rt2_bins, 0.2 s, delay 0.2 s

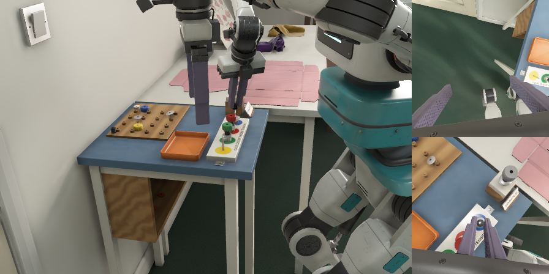R 333 -248 84, 7 -34 -94, -98 -21 0, 15. L 481 166 258, 0 0 -100, 0 -100 0, 128. Base. Camera 544 917 561, -9 -89 -45, -99 12 -4

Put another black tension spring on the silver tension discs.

0 128 128 118 128 128 128 230 128 128 128 128 128 128 0 128 128 128
